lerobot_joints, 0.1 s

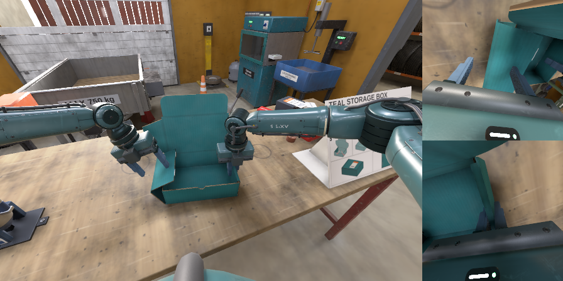R joints 92 29 -106 88 -89 75 -122, 500 -125 39, 1 -1 -100, 3 -100 1, 9. L joints 100 41 -111 94 112 -61 46, 494 137 93, 1 -34 -94, 2 -94 34, 77. Torso joints 426. Base. Head -6 38. Camera 113 -8 487, 79 -8 -61, -10 -99 0
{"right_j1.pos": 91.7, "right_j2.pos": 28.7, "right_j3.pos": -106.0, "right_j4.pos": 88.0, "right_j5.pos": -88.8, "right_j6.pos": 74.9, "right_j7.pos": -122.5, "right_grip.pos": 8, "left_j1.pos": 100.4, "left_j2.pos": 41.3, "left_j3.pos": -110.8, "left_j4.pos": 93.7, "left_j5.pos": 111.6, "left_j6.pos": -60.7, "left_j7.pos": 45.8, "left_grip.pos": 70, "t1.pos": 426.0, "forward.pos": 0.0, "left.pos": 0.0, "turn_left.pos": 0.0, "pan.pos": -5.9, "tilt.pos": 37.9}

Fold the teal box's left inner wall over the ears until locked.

{"right_j1.pos": 90.5, "right_j2.pos": 28.5, "right_j3.pos": -106.6, "right_j4.pos": 87.1, "right_j5.pos": -89.0, "right_j6.pos": 74.1, "right_j7.pos": -123.0, "right_grip.pos": 0, "left_j1.pos": 99.3, "left_j2.pos": 37.4, "left_j3.pos": -111.3, "left_j4.pos": 92.1, "left_j5.pos": 111.5, "left_j6.pos": -58.9, "left_j7.pos": 47.7, "left_grip.pos": 56, "t1.pos": 425.3, "forward.pos": 0.1, "left.pos": 0.1, "turn_left.pos": 0.0, "pan.pos": -5.9, "tilt.pos": 37.9}
